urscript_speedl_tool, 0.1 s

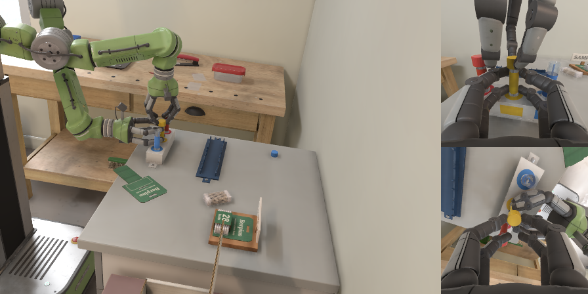R -130 566 1138, -3 100 10, -95 0 -32, 19, tips 19 -18 146, 18 17 146, -18 13 145, -18 -13 145. L -129 611 1121, 100 0 3, 3 0 -100, 11, tips 18 12 145, 18 -14 146, -18 -14 146, -18 12 146. Base. Camera 679, 6 50 87, 99 -11 0

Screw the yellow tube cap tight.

speedl(in_tool([0.000, 0.000, 0.000, 0.00, 0.00, 0.00]), a=5) # right
rq_move(249) # right
set_thumb([0.000, 0.029, -0.022]) # right
set_index([0.000, -0.038, -0.022]) # right
set_middle([0.000, -0.038, -0.022]) # right
set_ring([0.000, 0.026, -0.021]) # right
speedl(in_tool([0.000, 0.000, 0.000, 0.00, 0.00, 0.00]), a=5) # left
rq_move(255) # left
set_thumb([0.000, 0.000, 0.000]) # left
set_index([0.000, 0.000, 0.000]) # left
set_middle([0.000, 0.000, 0.000]) # left
set_ring([0.000, 0.000, 0.000]) # left
set_base([0.000, 0.000, 0.00])
